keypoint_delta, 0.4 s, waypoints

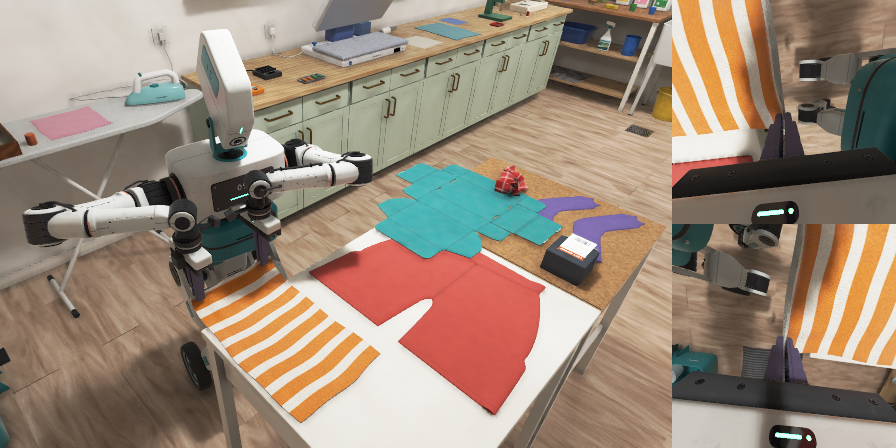R -338 898 900, 0 100 0, 70 0 -71, 4. L -186 899 1051, 0 100 1, -70 -1 71, 4. Base. Camera 1099, 2 59 81, 100 -3 0

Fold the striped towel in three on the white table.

R501499499502500497496500503 L501499499504500497498500504
